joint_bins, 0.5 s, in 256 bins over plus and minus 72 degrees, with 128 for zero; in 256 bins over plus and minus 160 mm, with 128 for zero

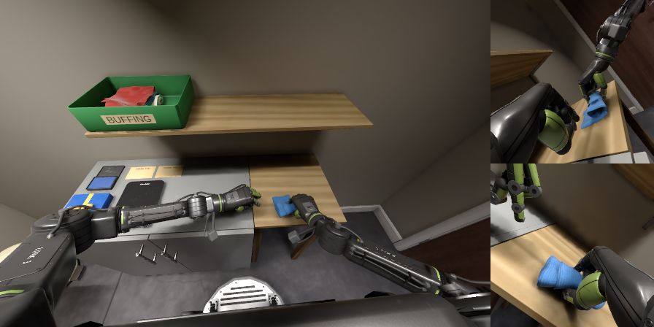R joints -4 56 -42 124 -21 -44 76, 395 -217 829, 37 9 -93, 92 10 38, 5, tips 15 31 124, 16 58 125, 7 45 63, -10 43 56, -22 42 51. L joints 53 34 -96 98 26 11 27, 394 -77 879, 16 -65 -74, -16 73 -67, 0, tips 21 -44 80, 18 -48 124, 6 -43 74, -10 -40 66, -22 -38 60. Torso joints 474. Base. Camera 101 -7 1441, 67 -5 -74, -8 -100 0

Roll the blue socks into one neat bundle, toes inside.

134 130 127 131 138 123 123 0 128 129 128 129 126 127 128 128 128 128 128 128 128 128 128 128 128 128 128 128 128 128 0 128 128 128 128 128 128 128 128 128 128 128 128 128 128 128 128 128 128 128
